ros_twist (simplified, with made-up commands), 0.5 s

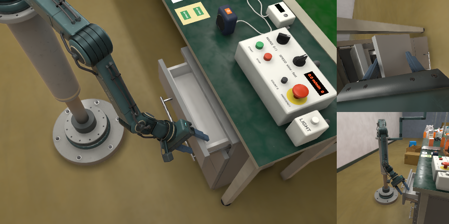R 596 103 561, 59 46 -66, -32 -62 -71, 69. Camera 767 -250 1491, -31 37 -88, 77 63 0

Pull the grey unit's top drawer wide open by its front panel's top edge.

twist: {linear: {x: -0.098, y: -0.184, z: 0.001}, angular: {x: -0.05, y: 0.04, z: 0.00}}
gripper: {position: 0.068}
